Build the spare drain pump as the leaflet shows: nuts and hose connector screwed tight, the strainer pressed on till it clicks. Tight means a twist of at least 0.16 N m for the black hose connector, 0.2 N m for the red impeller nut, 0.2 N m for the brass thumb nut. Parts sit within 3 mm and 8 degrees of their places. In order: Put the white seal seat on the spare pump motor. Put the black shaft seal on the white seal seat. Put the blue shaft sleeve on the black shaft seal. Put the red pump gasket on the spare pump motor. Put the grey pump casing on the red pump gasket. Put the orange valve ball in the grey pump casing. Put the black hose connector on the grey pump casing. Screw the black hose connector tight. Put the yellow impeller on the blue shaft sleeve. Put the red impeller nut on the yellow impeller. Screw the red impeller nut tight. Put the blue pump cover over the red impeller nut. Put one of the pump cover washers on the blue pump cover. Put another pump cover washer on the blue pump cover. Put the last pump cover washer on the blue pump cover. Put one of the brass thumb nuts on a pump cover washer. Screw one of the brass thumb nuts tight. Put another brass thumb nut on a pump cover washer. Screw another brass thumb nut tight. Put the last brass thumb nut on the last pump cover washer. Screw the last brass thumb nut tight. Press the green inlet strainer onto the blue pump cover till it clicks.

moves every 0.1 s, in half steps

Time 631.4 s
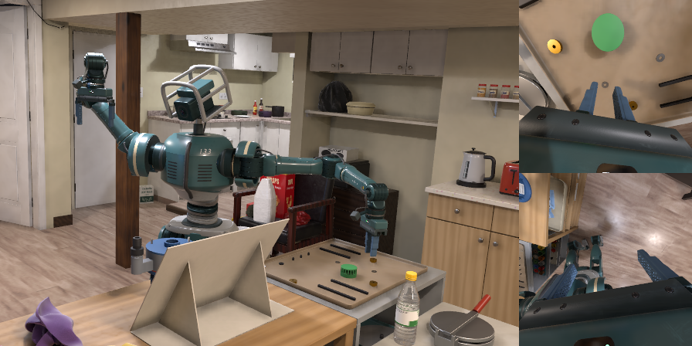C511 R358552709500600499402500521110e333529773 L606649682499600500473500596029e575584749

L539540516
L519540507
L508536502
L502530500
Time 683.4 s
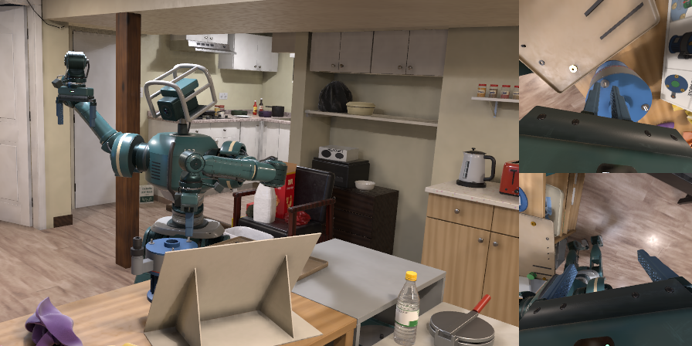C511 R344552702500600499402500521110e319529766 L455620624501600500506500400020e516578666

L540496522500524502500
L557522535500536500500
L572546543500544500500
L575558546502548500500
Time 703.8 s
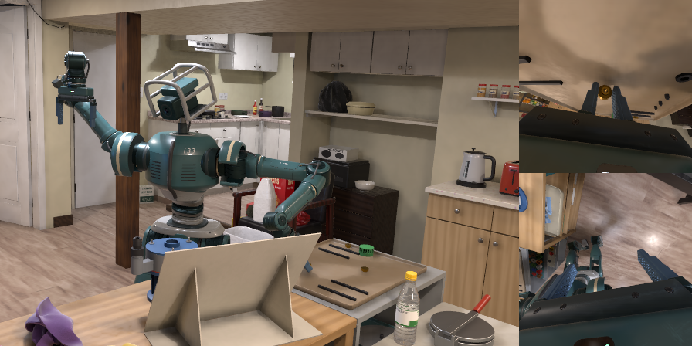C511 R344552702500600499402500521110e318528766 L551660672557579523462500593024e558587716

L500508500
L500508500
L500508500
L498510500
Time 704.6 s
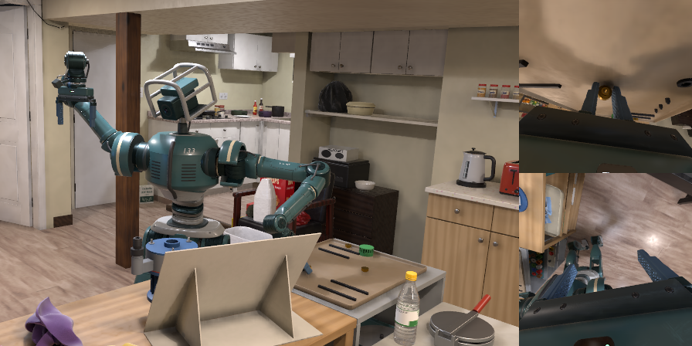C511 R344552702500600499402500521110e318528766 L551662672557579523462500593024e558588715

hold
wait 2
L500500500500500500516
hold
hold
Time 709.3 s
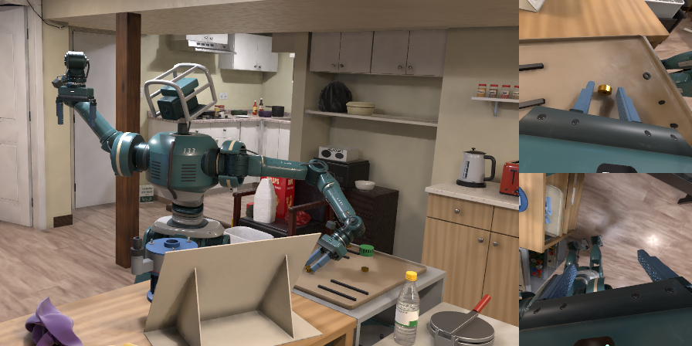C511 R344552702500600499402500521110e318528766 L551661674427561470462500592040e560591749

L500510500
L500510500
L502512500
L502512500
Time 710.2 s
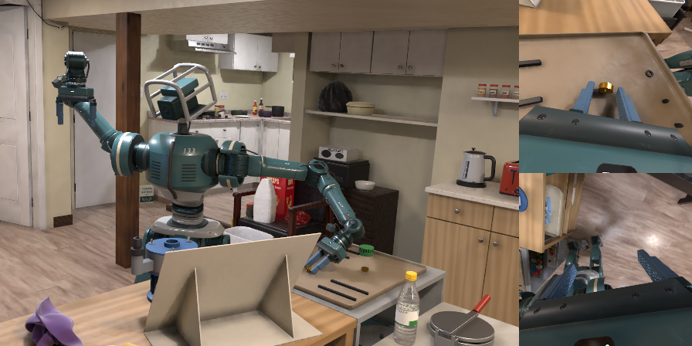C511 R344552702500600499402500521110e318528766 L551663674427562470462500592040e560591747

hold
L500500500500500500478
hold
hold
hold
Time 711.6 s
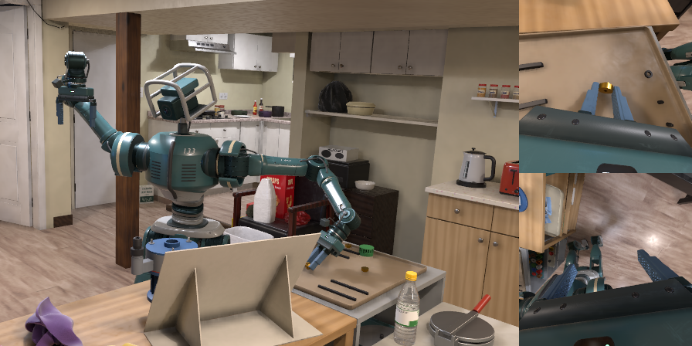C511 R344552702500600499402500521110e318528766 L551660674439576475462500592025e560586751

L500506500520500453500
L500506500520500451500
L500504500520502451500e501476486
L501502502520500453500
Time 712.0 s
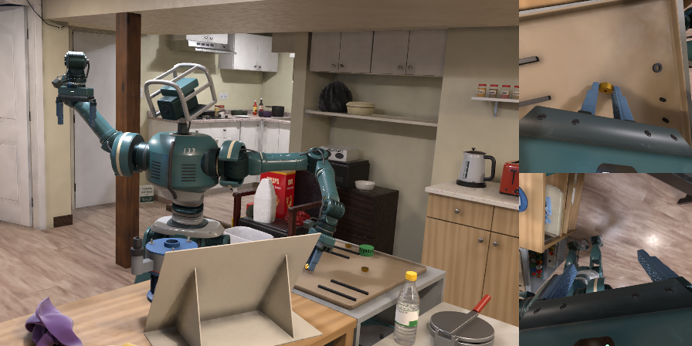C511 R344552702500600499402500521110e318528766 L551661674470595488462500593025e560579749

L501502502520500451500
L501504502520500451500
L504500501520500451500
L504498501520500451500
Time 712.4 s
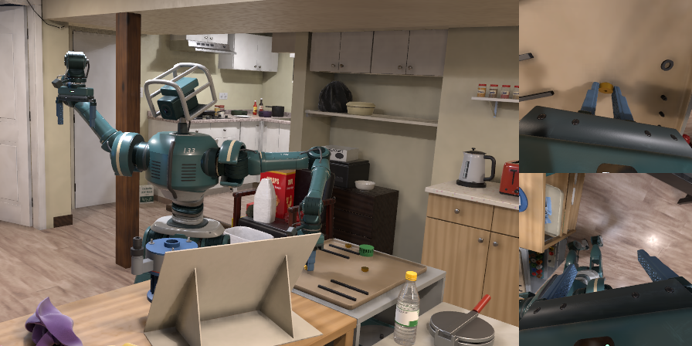C511 R344552702500600499402500521110e318528766 L551661674505600503462499592025e561577740

L504498501520500451500
L504498501518500451500
L502496500518500453500
L500494500516500459500
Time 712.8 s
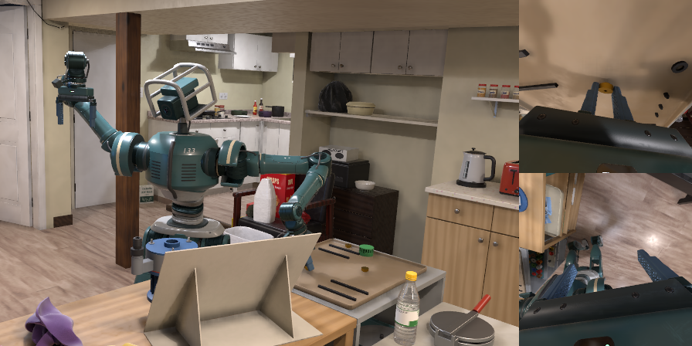C511 R344552702500600499402500521110e318528766 L552660674540590516462500592025e560581727

L502494500515500467500
L502496500510500478500
L500498500506500485500
hold
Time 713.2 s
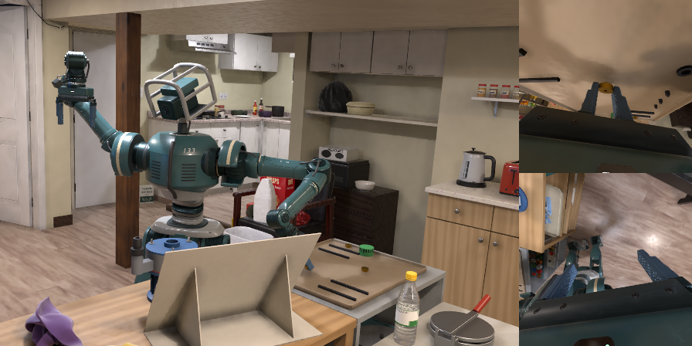C511 R344552702500600499402500521110e318528766 L552659674556579523462500592025e559586719

hold
hold
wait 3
L500504500
L500508502
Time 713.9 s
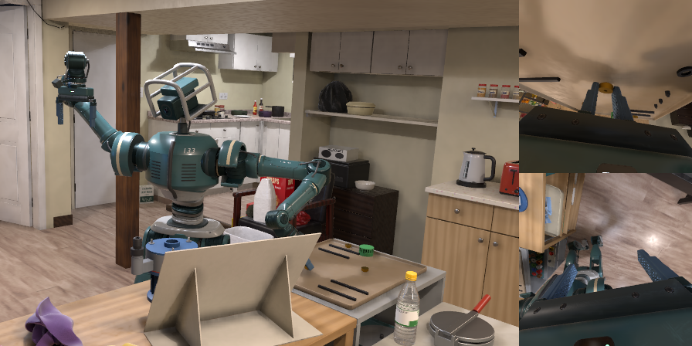C511 R344552702500600499402500521110e318528766 L552660674557579523462500592025e559586718

L500510502
L500512500
L500512500
L500512500
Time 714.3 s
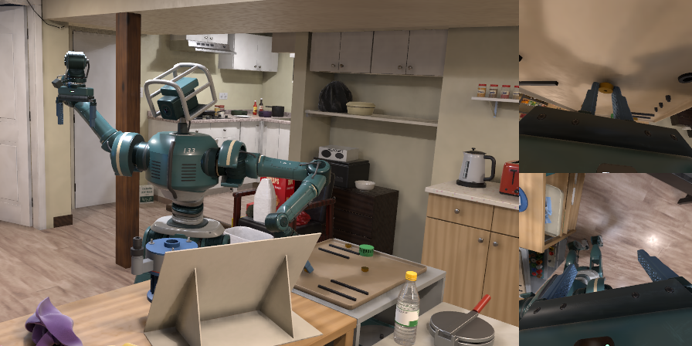C511 R344552702500600499402500521110e318528766 L552662674557579523462500592025e559586718

L500510500
L500500500500500500515
L500500500500500502511
hold
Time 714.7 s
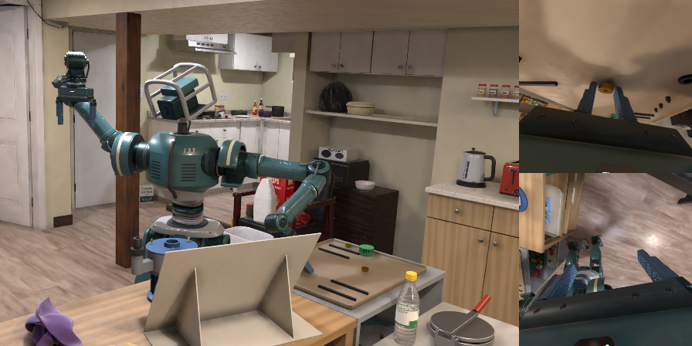C511 R344552702500600499402500521110e318528766 L552662674557579523462500592036e559587717

hold
hold
hold
L500488500
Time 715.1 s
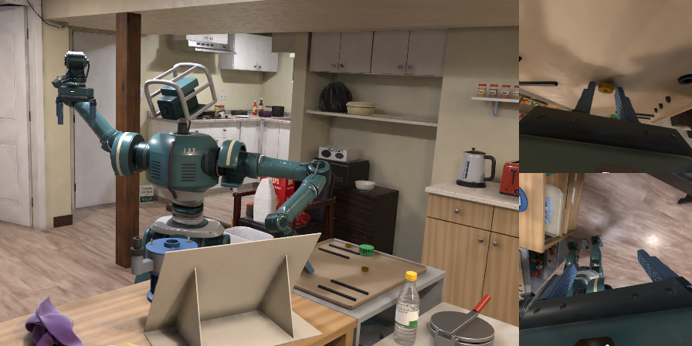C511 R344552702500600499402500521110e318528766 L552662674557579523462500592036e559586718

L502478500
L502482500496496501500
L502490500491488504500
L500496500482478506500
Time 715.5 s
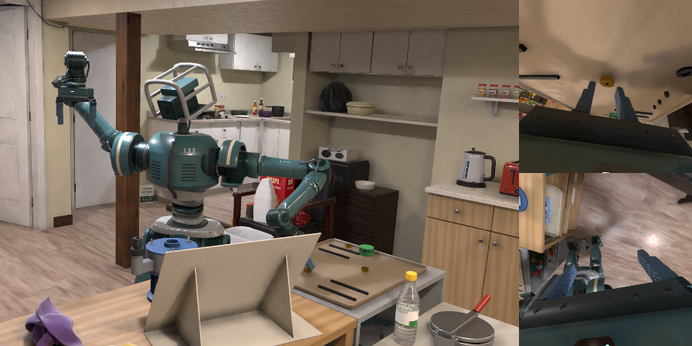C511 R344552702500600499402500521110e318528766 L552659674555581523458503591036e559585720

L498498500475468508500
L498500500470462511500
L499502498470458511500
L498502500470456513500
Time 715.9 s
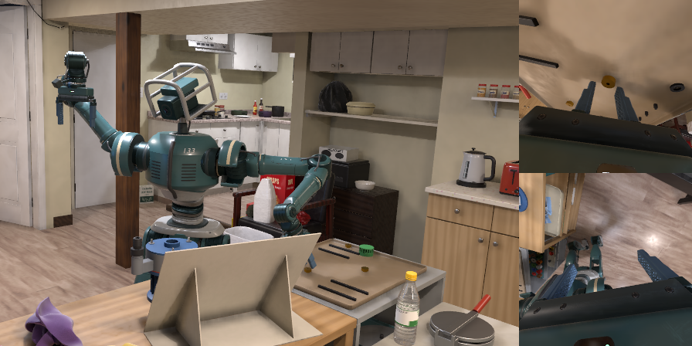C511 R344552702500600499402500521110e318528766 L552659674544588518435517574036e560582725

L498500500472456514500
L498500500476456515500
L498502500478456515500
L498502500478454515500
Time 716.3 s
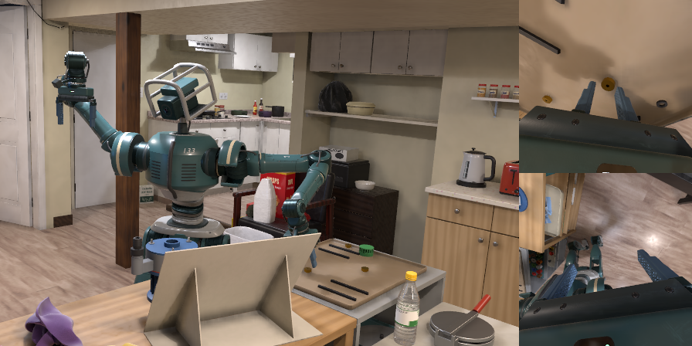C511 R344552702500600499402500521110e318528766 L551659674529595512413521545036e561578732

L498500500480452516500e502496533
L498500500481452518500
L499500498483454518500
L499500498485454517500
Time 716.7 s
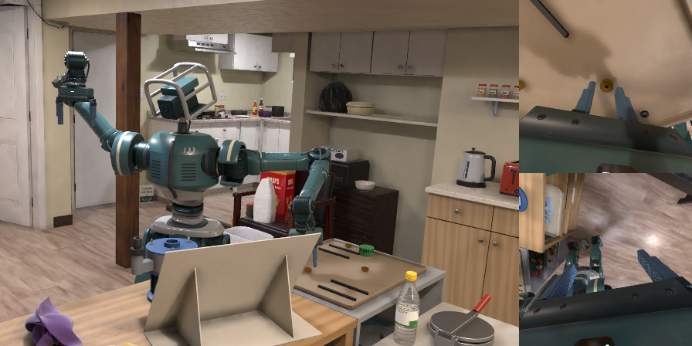C511 R344552702500600499402500521110e318528766 L551659674513599506401513509036e561577738

L497500497487456517500
L498500500492464516500
L500500500495472511500
L500500500496482507500
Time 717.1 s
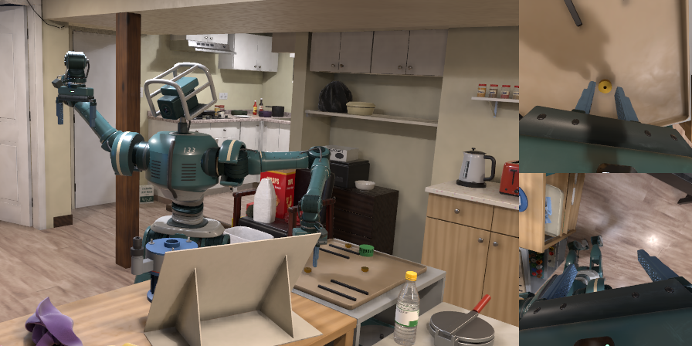C511 R344552702500600499402500521110e318528766 L551659674502600501402502481036e560576742

L500502500499492504500
L502502500500496502500
hold
hold
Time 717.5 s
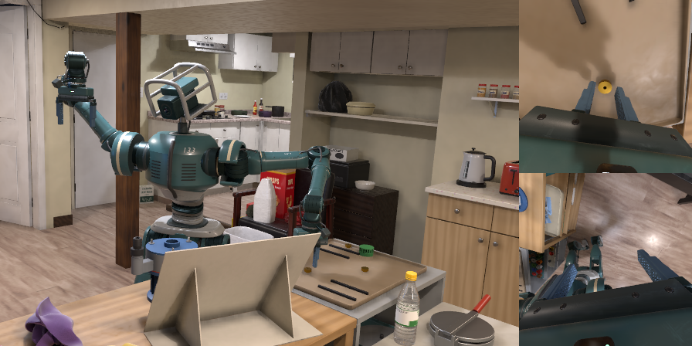C511 R344552702500600499402500521110e318528766 L551660674500600500403500476036e560576742

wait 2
L500502502
L501504502
L501508502
L501510502
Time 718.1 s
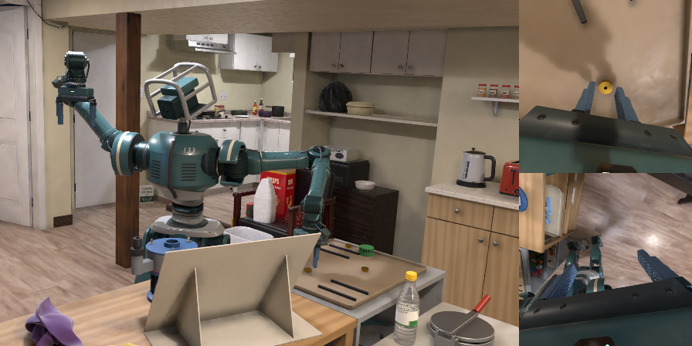C511 R344552702500600499402500521110e318528766 L551660674500600500403500476036e560576742

L500510502
L500510500
L500512500
L500512500
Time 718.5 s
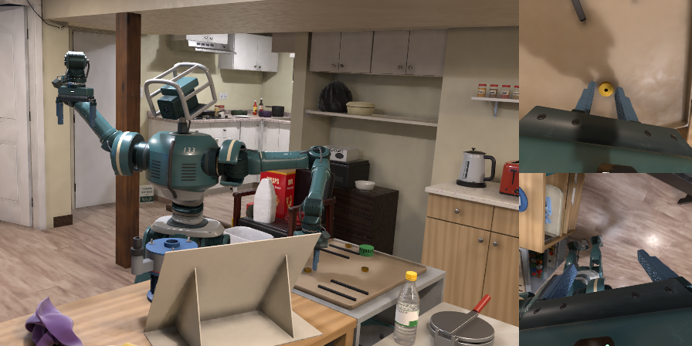C511 R344552702500600499402500521110e318528766 L551663674500600500403500476036e560576742

L498510500
L498510500
L500512500
L500500500
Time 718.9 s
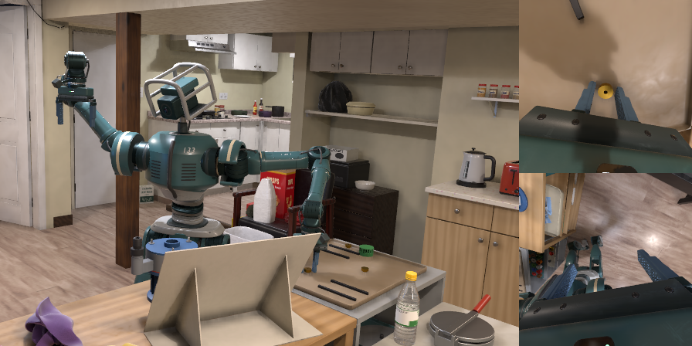C511 R344552702500600499402500521110e318528766 L551664674500600500403500476036e561577741

hold
hold
hold
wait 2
L500500500500500500483
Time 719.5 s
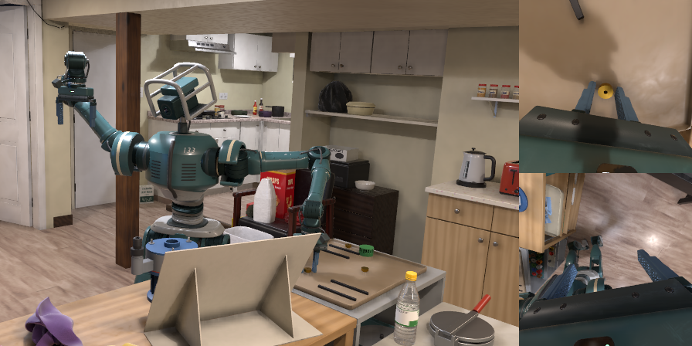C511 R344552702500600499402500521110e318528766 L551664674500600500403500476036e561576741

hold
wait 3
L500500500500500500492
hold
hold
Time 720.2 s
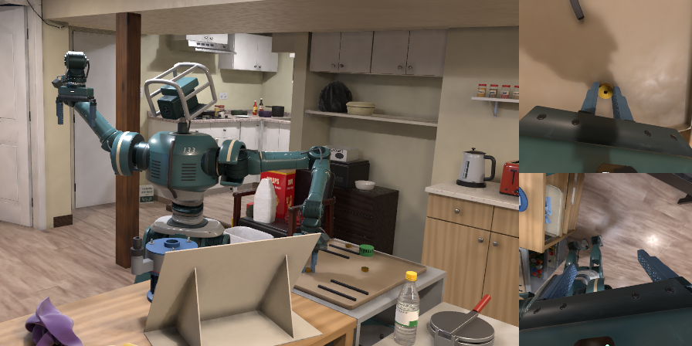C511 R344552702500600499402500521110e318528766 L551664674500600500403500476025e561576741

L497478497
L488454491
L472438479500496500500
L456438468500490500500
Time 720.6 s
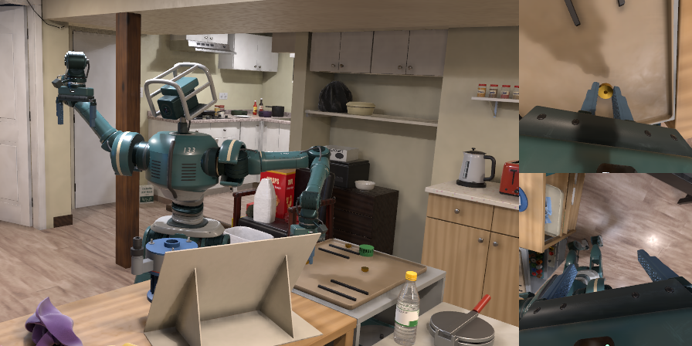C511 R344552702500600499402500521110e318528766 L547654671500600500403500474025e560576742

L448446462500478500500
L444456461502468500500
L437462455502462500500
L430464450500462500500
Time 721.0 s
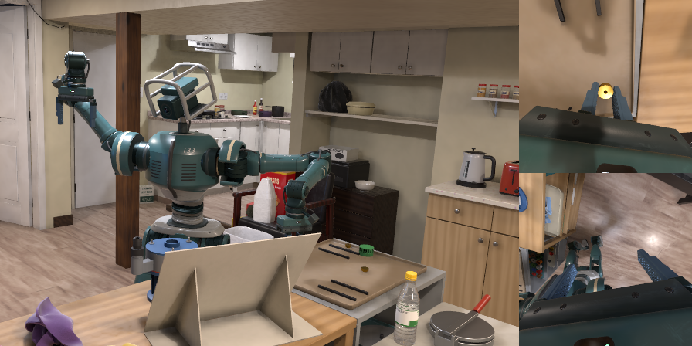C511 R344552702500600499402500521110e318528766 L534645662500600500412500452025e561579733

L425464444500462500500
L422466441500462502500
L418466440500462502500
L418466440500462500500
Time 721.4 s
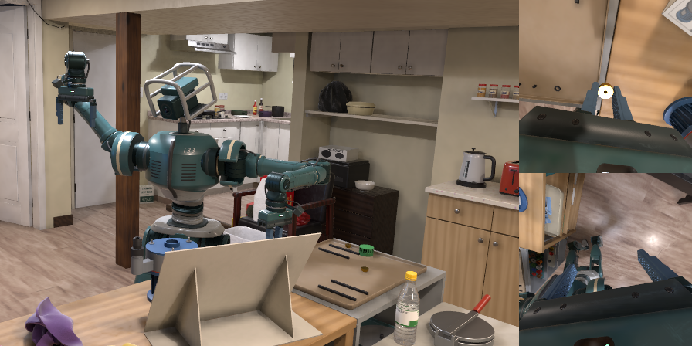C511 R344552702500600499402500521110e318528766 L517637649500600500429500429025e558584715

L418466440500462500500
L418466440500462500500e457512407
L418464440500462500500e452504412
L418464440500464500500
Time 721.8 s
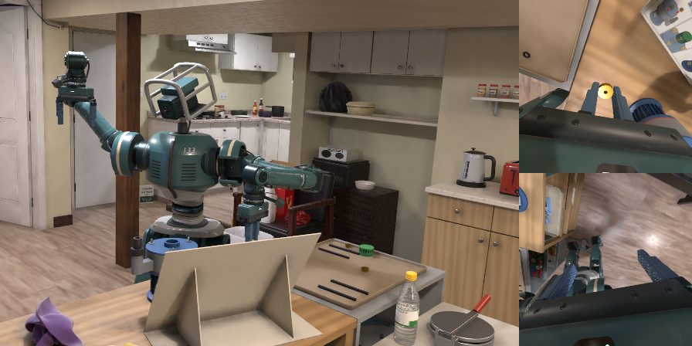C511 R344552702500600499402500521110e318528766 L499630636500600500452500413025e549588695

L418466442500464500500
L418466440500462500500
L418464440498462500500
L418466440498462500500
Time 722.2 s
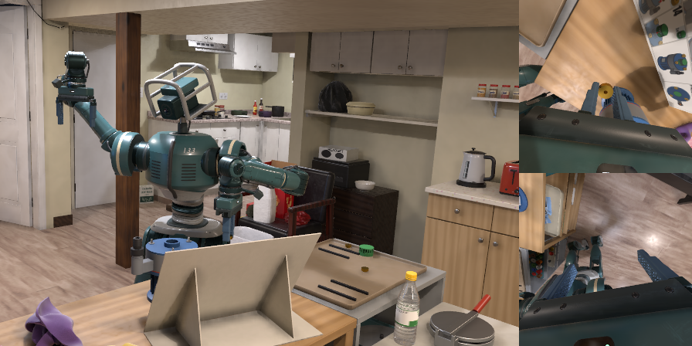C511 R344552702500600499402500521110e318528766 L481622623500600500478500403025e534587678

L418466440500462502500
L418466440500464502500e414462450
L419466443498472500500e412456455
L421466443498480500500e406464462
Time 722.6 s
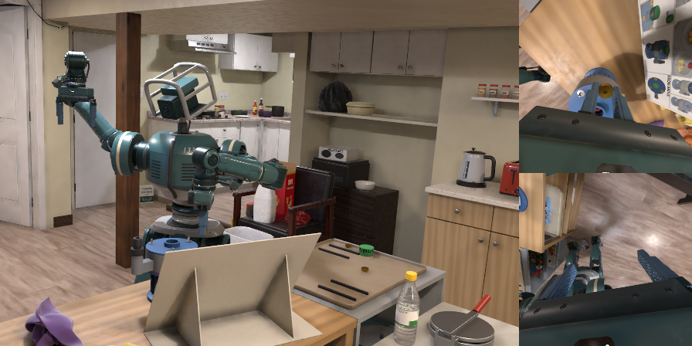C511 R344552702500600499402500521110e318528766 L464615611500600500501500400025e515580666

L429474447500476500500
L436480451498468500500
L444486459498466501500
L453492466498470501500
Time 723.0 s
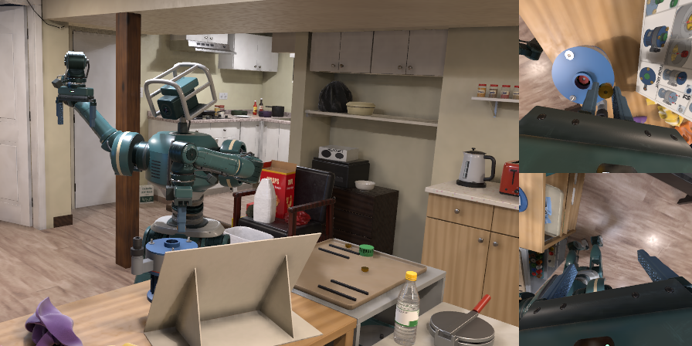C511 R344552702500600499402500521110e318528766 L450611601500600500524500403025e495575660

L466506473498478500500
L478518480500486500500
L490530489500492500500
L497536497
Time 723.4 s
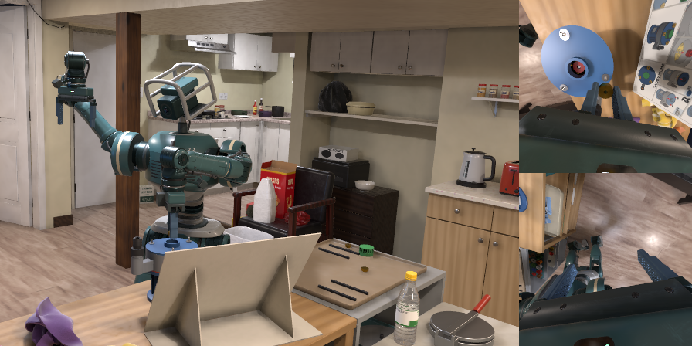C511 R344552702500600499402500521110e318528766 L446615598501600500533500406025e486575660

L500532500
L502522500
L500518500
L500516500
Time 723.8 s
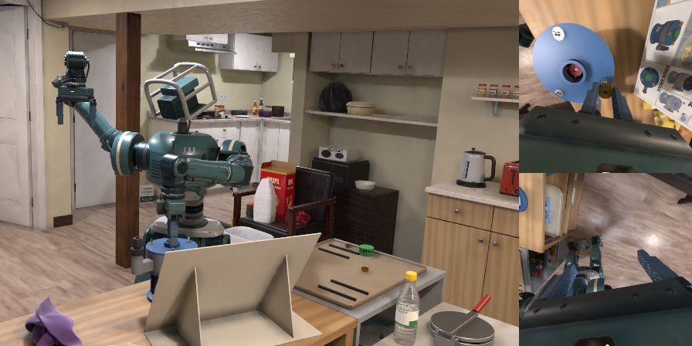C511 R344552702500600499402500521110e318528766 L446620598501600500533500406025e487578659

L500510500
hold
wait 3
L500500500
L500504500
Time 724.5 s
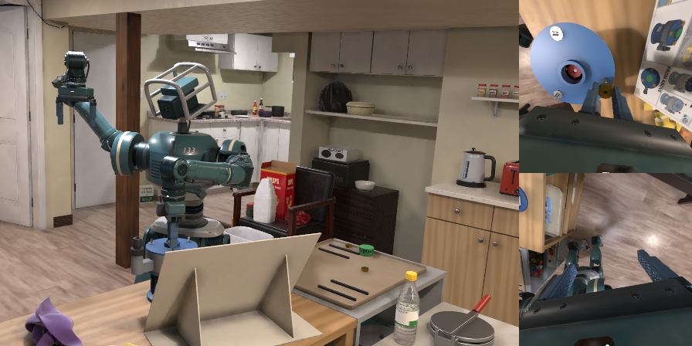C511 R344552702500600499402500521110e318528766 L446621598501600500533500406025e487579659

L502506500
L502510500
L500510500
L500512502
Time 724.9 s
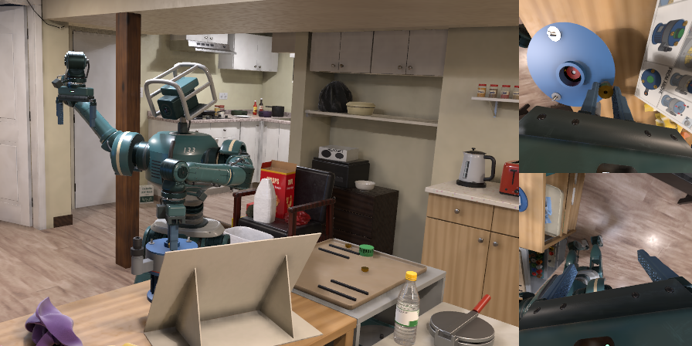C511 R344552702500600499402500521110e318528766 L447623598501600500533500406025e488580659

L500512500
L500514500
L500508500
hold
hold
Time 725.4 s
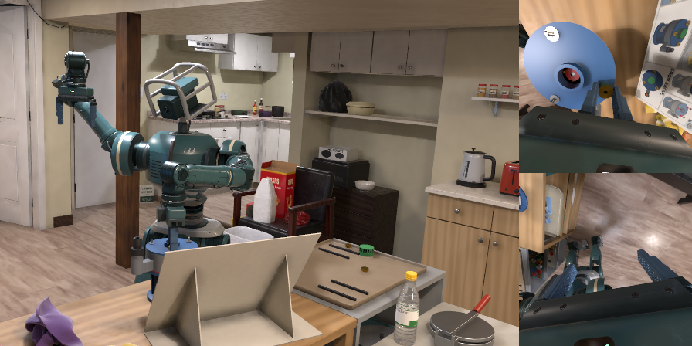C511 R344552702500600499402500521110e318528766 L447625598501600500533500406025e488581659

L498504500500546502500
L498504500500592500500
L498504500498612500500
L499504498498614500500
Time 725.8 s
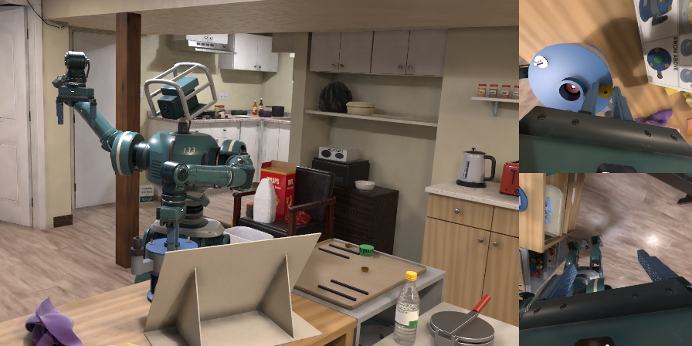C511 R344552702500600499402500521110e318528766 L447625598500600500481500402025e489581659

L499504498500614500500
L499504498498614500500
L499504498498616500500
L499506498498614500500
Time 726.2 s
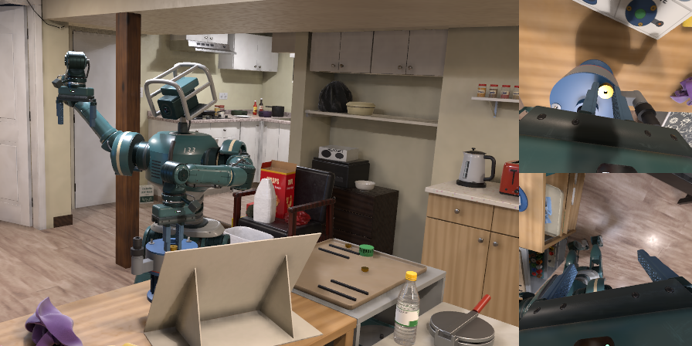C511 R344552702500600499402500521110e318528766 L447625598500600500414500449025e489580659

L499506498500614500500
L499506498500614500500
L497506497498614500500
L497506497498610500500
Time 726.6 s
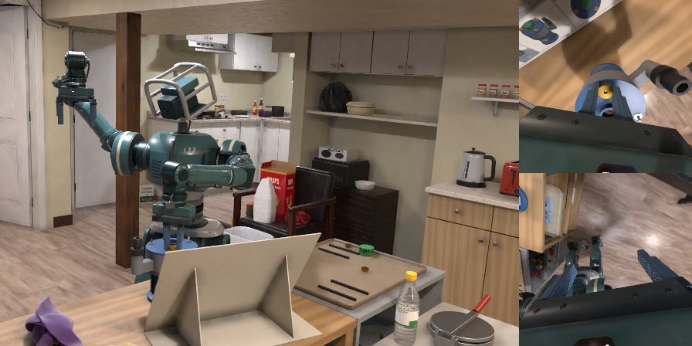C511 R344552702500600499402500521110e318528766 L447625598500600500404500529025e489580659

L497506497500584502500
L497504497500556502504
L497504497500542500500
L497504497500540500500
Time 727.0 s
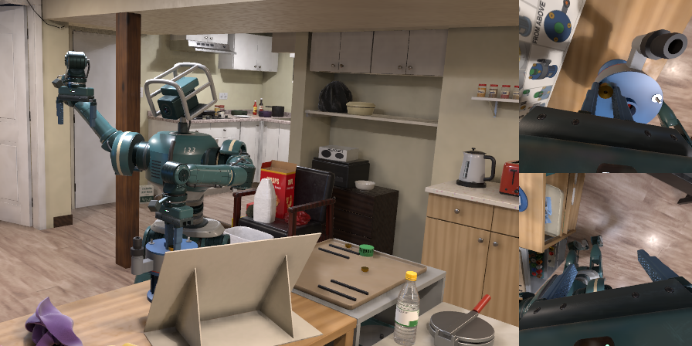C511 R344552702500600499402500521110e318528766 L447625598500600500429500570025e489580659

L497504497500538502500
L497504497500544502500
L496504499500570500500
L496506499498596500500
